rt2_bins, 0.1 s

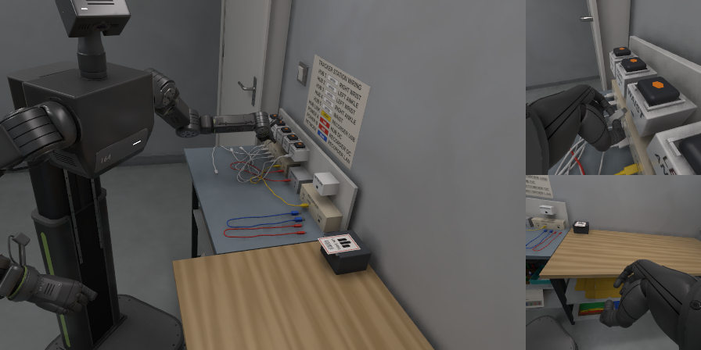R 270 -316 181, -13 51 -85, 97 26 0, 14, tips 14 20 90, 14 58 91, 6 36 62, -8 34 55, -18 33 50. L 262 776 118, 42 41 -81, 75 -66 5, 3, tips 17 -28 90, 15 -48 92, 5 -39 53, -8 -37 46, -18 -36 42. Base. Camera 802 -714 843, -31 81 -49, 91 41 10

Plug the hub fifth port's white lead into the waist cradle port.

0 128 128 128 128 128 128 210 128 128 128 128 128 128 128 128 128 128 128 128 128 128 128 128 128 129 130 126 128 255 128 128 128 128 128 128 128 128 128 128 128 128 128 128 128 128 128 128
